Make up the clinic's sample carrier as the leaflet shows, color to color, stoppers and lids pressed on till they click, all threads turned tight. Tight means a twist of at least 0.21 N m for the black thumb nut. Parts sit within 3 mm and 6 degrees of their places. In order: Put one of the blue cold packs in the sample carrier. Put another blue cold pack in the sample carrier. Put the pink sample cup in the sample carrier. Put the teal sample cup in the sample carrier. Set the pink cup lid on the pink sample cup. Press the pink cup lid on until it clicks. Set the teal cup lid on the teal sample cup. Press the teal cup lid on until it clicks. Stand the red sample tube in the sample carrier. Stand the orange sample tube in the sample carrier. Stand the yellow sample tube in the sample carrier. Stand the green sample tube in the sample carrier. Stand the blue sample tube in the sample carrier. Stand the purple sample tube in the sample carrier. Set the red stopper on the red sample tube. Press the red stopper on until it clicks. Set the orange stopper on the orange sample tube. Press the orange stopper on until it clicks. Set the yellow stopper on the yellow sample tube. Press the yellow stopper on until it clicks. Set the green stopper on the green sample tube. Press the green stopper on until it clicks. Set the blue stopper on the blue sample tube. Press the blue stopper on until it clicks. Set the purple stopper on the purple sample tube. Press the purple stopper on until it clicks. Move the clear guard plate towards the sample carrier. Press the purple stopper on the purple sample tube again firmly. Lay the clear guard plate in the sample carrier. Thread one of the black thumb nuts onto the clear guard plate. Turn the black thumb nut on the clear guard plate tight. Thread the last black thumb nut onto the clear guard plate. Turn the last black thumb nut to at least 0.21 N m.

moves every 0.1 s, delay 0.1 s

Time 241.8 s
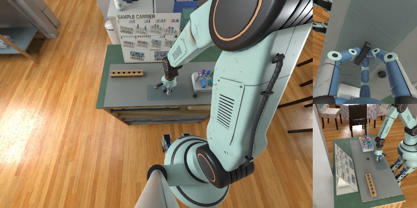C569 R518658335500600500497500600010t500481646i509505644m492505644e536522293

R500504500
R500504500
R500504500
R500504500
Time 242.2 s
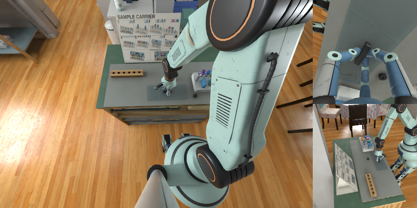C569 R518660335500600500497500600010t500481646i509505644m492505644e535524294

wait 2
R500500500
hold
Rt500514493i499492497m502495498
Rt500505498i500497499m500497499
R500499500t500499500i501501500m499500500
Rt500497500i503501500m497501500
Rt500495500i505502500m495502500
